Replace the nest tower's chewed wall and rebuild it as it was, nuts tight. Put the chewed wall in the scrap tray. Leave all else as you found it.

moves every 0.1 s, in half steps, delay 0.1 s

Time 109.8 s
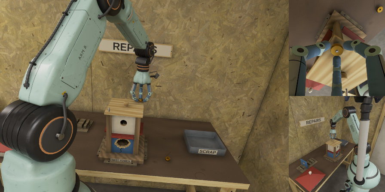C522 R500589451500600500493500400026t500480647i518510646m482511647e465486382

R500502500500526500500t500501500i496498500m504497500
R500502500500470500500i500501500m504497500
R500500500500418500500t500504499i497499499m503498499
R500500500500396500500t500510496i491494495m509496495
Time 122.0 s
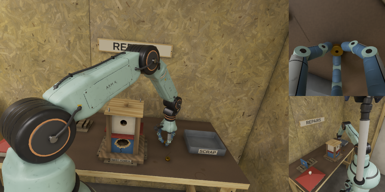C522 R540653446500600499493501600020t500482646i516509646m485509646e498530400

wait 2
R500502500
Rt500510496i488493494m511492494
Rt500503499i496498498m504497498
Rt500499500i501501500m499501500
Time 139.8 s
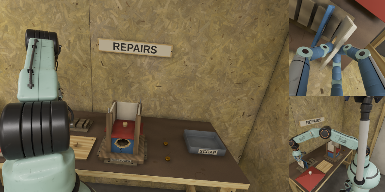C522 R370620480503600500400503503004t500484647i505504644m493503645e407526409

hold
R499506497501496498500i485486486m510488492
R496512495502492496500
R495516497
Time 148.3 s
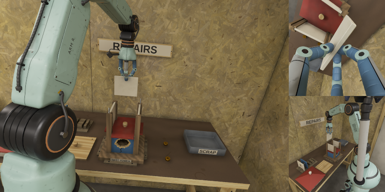C522 R476563454501600500497500600004t500485646i504504645m493505644e452477373

R385516535498448499500
R385518535498444499500t500516492i485489489
R385522535500444500500
R385526535500446500500
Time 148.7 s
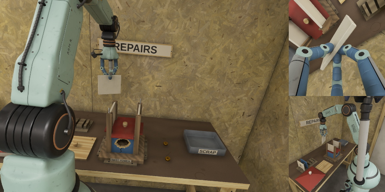C522 R448567463502600500453501588004t500485646i504505645m493505644e445480379

R385528535499444502500
R387530536499446502500
R388534535500446500500
R389540533500444500500
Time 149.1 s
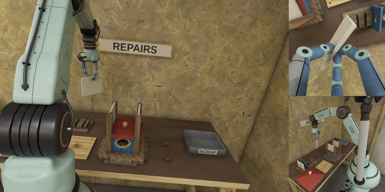C522 R425573470502600500424502565004t500485646i504505645m493505644e436487388

R393546533500446500500
R395556534500446500500
R406570530500444500500
R420580524500448500500
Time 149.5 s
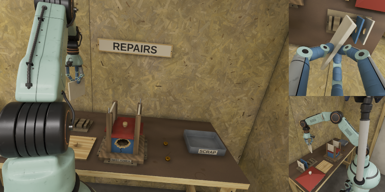C522 R400586477503600500403503523004t500485646i504505645m493505644e425499398

R447586516500462500500
R473586509500478500500
R491576504
R499568502
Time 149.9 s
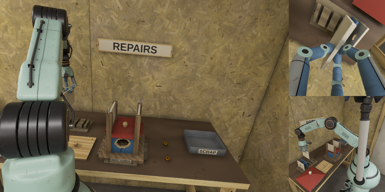C522 R392604480504600500400504504004t500485646i504505645m493505644e419509404

R502566501
R500564500
R500558500
R501546498
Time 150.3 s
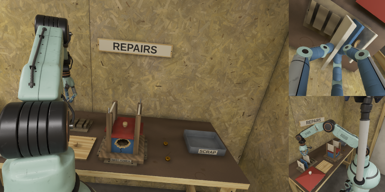C522 R392617480504600500400504504004t500485646i504505645m493505644e418516408

R500524500
R500508500
hold
hold
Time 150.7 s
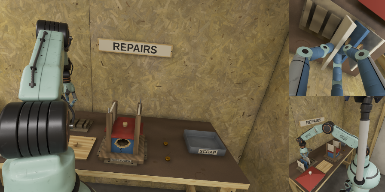C522 R392622480503600500400503504004t500485646i504505645m493505644e418517409

R501504498500498500500
R503512499498496499500
R503516499
R500516500500498500500
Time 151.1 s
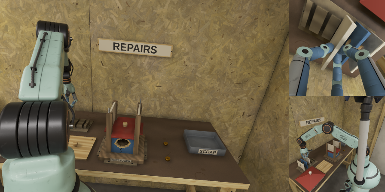C522 R392624479504600500400504502004t500485646i504505645m493505644e418518409

R500518500
R500522500
R500522500
R500518500t500517491i486489490
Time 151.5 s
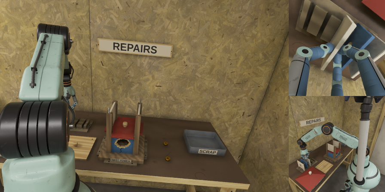C522 R392629479504600500400504502004t500485646i504505645m493505644e417521410

R500510500
hold
hold
Rt500512494i489491493m511492493
Rt500504498i496497498m504497498
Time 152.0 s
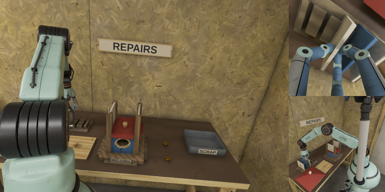C522 R392630479504600500400504502004t500485646i505505646m493505644e417521411

Rt500499500i501500500m499500500
Rt500497500i503501500m497501500
Rt500496500i504502500m496502500
Rt500489500i515508500m489506501
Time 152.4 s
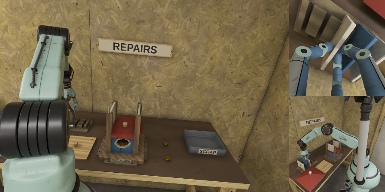C522 R392630479504600500400504502010t500482646i507506646m491506645e417521411

Ri515507500m489506501
Rt500496500m491504501
Rt500501500i505502500m495502501
hold
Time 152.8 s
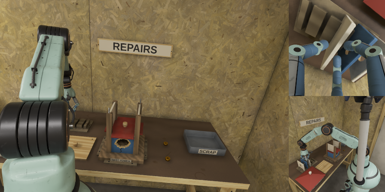C522 R392630479504600500400504502033t500474646i521513646m480512646e417521411

R500498500
R500478500
R501452498
R510420494
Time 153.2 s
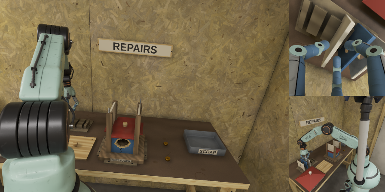C522 R392625479504600500400504502034t500475646i521513646m479512646e418518409

R523398490
R546394481
R567402471
R585416462499500502500
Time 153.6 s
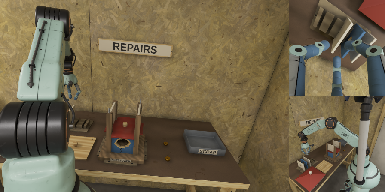C522 R402602475503600500400503502034t500475646i521513646m479512646e424502401

R595432459
R604444455
R608452452
R611460451
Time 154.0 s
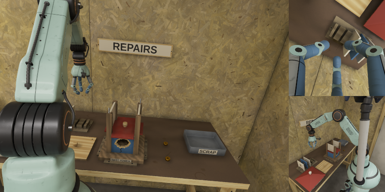C522 R424589466502600501400502502034t500475646i521513646m479512646e436488389

R612468452499502502500
R612474452
R615478451
R615484451498500499500
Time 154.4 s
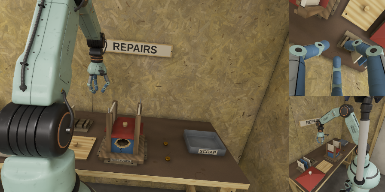C522 R452583454501600501400501502034t500475646i521513646m479512646e445479378

R616488449
R613492450
R616496449498500499500
R615504451
